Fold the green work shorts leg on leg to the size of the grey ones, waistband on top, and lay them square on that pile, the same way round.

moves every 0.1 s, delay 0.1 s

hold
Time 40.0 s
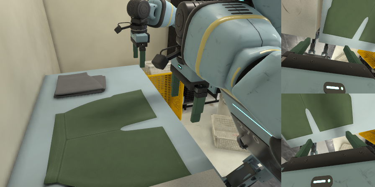C531 R499571451499600500476500597110e562538491 L529567355501600500475500597110e548528282

Le497505500
Le492513501
Le490517502
hold
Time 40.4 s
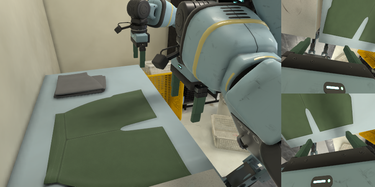C531 R499571451499600500476500597110e562538491 L529566355501600500475500597110e546531282

hold
hold
hold
hold
B500500498
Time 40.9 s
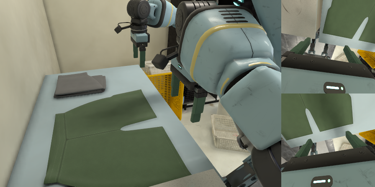C531 R499571451499600500476500597110e562538491 L529566355501600500475500597110e545533282

B500500490
B500500477
B500500463
B500500452
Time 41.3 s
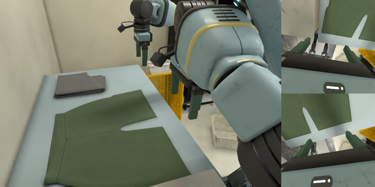C531 R503571457499600500481500598110e566538493 L529567359501600500479500598110e542533285

B500500442
B500500434
B500500430
B500500428
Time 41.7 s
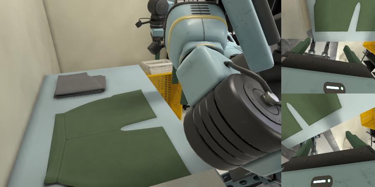C531 R523571477499600500499500600110e589538500 L530567376501600500498500600110e530533300

B500500428
B500500431
B500500436
B500500445
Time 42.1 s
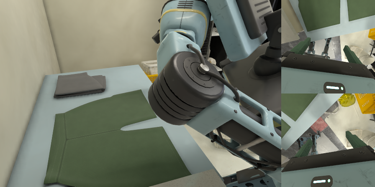C531 R547571494499600500519500598110e620538504 L534567393501600500517500599110e518533321

B500500455
B500500467
B500500480
B500500492
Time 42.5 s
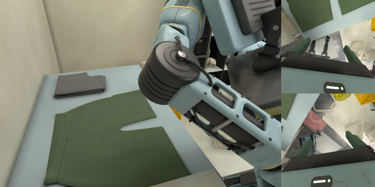C531 R566571503499600500533500595110e641538502 L540566405501600500531500595110e514533336

hold
hold
hold
hold
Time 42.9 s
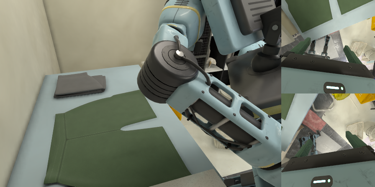C531 R568571503499600500534500594110e642538502 L540567406501600500532500595110e513533338

L493501497501499500495
L486502494502497500489
L481503492503496500500
L479504492503496500495
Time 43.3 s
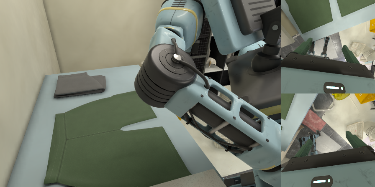C531 R568571504499600500534500594110e643538502 L536567405500600502530498595099e512534335

L477504491503495500500
L475504490504495500495
L473504489504494501500
L471504489504494501494
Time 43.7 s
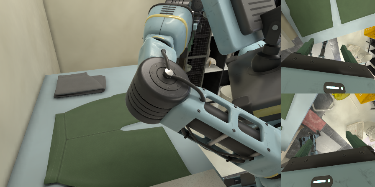C531 R568571504499600500534500594110e643538502 L527569401500600507524493597089e507537327

L470504488504494500500
L470505488504494500495
L469505487505494501500
L469505487505494501495e496507476
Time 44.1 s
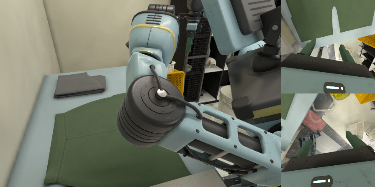C531 R568571504499600500534500594110e643538502 L514571396499599513514487598078e504542317

L469505488505494500500
L469504488504493500495
L469504488504493501500
L471504488504494501494
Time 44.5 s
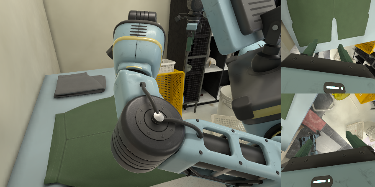C531 R568571503499600500534500594110e643538502 L498573390497598521504479598068e502545308

L472504489504495500500
L474504490504495500495
L476504490504495500500
L478503491503495501495
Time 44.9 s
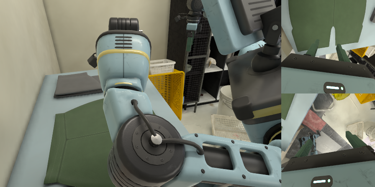C531 R568571504499600500534500594110e643538502 L486575386495596526496473596057e501549301

L481502492503496501500
L485502494502497500500
L491502497501498500500
L497501499
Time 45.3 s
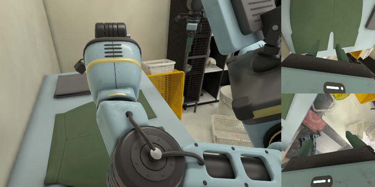C531 R568571503499600500534500594110e643538502 L479576383493595530490470595052e501552297

hold
hold
L497503498501497499500
L493506496501493498500
L490509494501491497500
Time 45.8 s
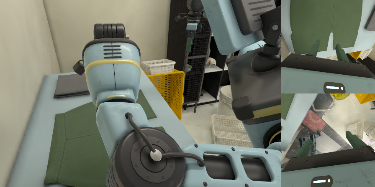C531 R568571504499600500534500594110e643538502 L478576383492595530490469595052e501553296

L489509493501491497500
L488510492501490497500
L488511492501488496500e501502493
L487513491501487496500
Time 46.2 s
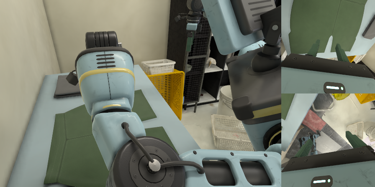C531 R568571504499600500534500594110e643538502 L474580380493595530476469592052e501555294

L486512491502487496500
L485513490502487495500
L484514490501486495500
L484515490501485495500
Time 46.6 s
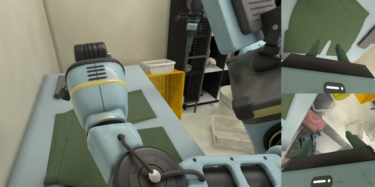C531 R568571504499600500534500594110e643538502 L467586375493595531453469583052e501557291

L484514490502485496500
L484515489502485496500
L483515488502484495500
L482515489502484494500
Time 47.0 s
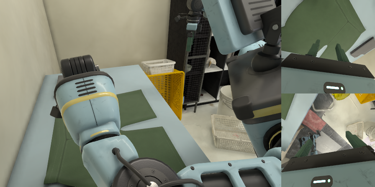C531 R568571504499600500534500594110e643538502 L460593371493595531434472569052e501561289

L482516489501484495500
L482516489501484495500
L483516488502484495500
L483516488502484495500
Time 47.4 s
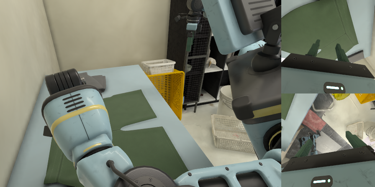C531 R568571504499600500534500594110e643538502 L452600366493595532416477550052e501564288

L483515489502484495500
L483515490502484495500
L483515489501484495500
L484514490501485496500
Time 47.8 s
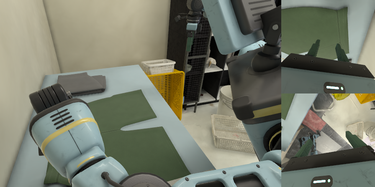C531 R568571504499600500534500594110e643538502 L444607361493594533405484527052e501567288

L485513490502486496500
L485513490502486496500
L485513491501487496500
L486512492501488496500
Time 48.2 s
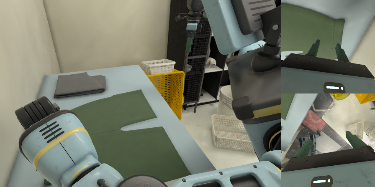C531 R568571503499600500534500594110e643538502 L437613356492594533401490504052e500570289

L487511492501488496500
L489510492501489497500
L490510493501490497500
L490509494501491497500
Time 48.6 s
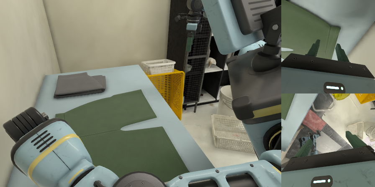C531 R568571504499600500534500594110e643538502 L432617353492594533401496488052e500572292

L492507495501493498500
L496504497500496499500
hold
hold
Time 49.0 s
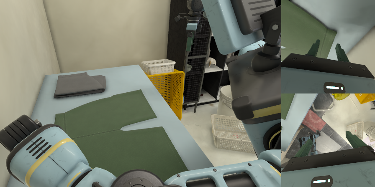C531 R568571504499600500534500594110e643538502 L428621351492594533403500476052e499573294

hold
R500501500
R501502500499499500500
R502504499497498501500
R503506499495498501500
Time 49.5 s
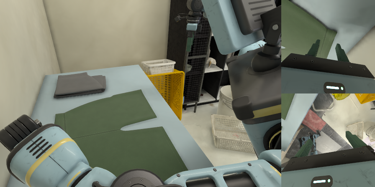C531 R568571503499600500533500594110e643539502 L428621351492594533403500476052e499573294

R504509499494497501500e505511503
R504511497493495502500e506513503 L499500500
R504512495492494502500e506516504
R504514494490492503500e504522506
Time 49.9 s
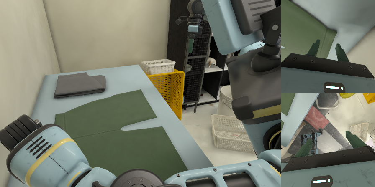C531 R570575503497600491528510595110e645544504 L428621351492594533403500476052e499573294

R503516492489491503500e504524506
R501518489488490504500e502526506
R498519487487489505500e499532507
R495520486487488506500e495534507
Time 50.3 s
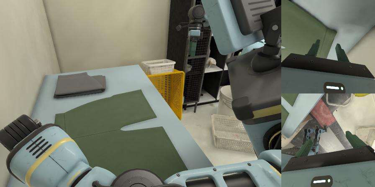C531 R571582499494596474514527595110e647555506 L428621351492594533403500476052e499573294

R492521484487487506500
R488521480487487506500
R485521475486485507500e482537505
R483519472486483508500e479534503
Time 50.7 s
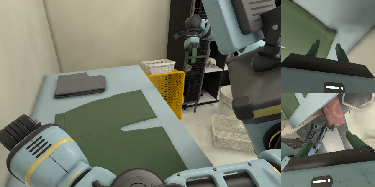C531 R568590493493590456495543590110e643571509 L428621351492594533403500476052e499573294

R478519472489486508500e476536501
R472522473491490506500e470536499
R468524470492491505500e465533497
R466522466494491505500e462531495
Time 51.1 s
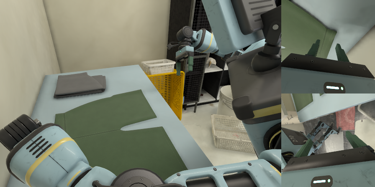C531 R558601480495578438469558575110e632587510 L428621351491594533403500476052e499573294

R466518460495490505500e459528492
R466515455495488505500e456525489
R467512451496487506500e453521486
R469510446498487506500e452517483
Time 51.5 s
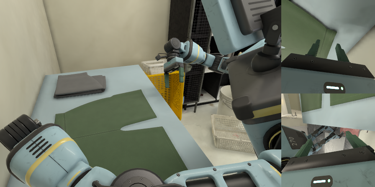C531 R542609463501572431453561563110e613599507 L428621351491594533403500476052e499573294

R471506442499486507500e450512480
R474503439500485507500e450507477
R479502438501484507500e450502474
R483500437502484508500e452498472
